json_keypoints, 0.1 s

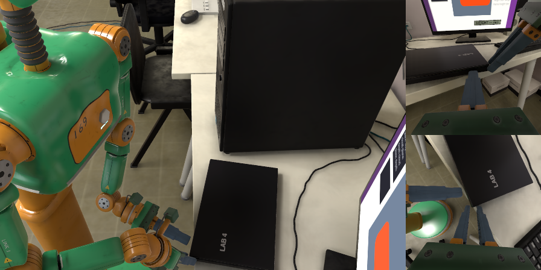R 315 -13 25, 29 43 -86, 94 -30 17, 16. L 286 40 13, 97 -5 -24, -3 -100 5, 0. Camera 484 -392 866, -23 67 -70, 94 34 1
{"right": {"points": [280.0, -64.2, 127.6, 297.5, -7.5, 21.8, 331.6, -18.3, 27.8]}, "left": {"points": [170.0, 45.2, 41.6, 286.0, 29.6, 13.4, 286.7, 49.5, 12.3]}}

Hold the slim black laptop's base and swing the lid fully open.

{"right": {"points": [279.7, -61.6, 123.0, 296.8, -4.9, 17.1, 330.6, -15.6, 22.9]}, "left": {"points": [174.3, 45.7, 40.0, 290.3, 30.2, 11.5, 291.0, 50.2, 10.5]}}
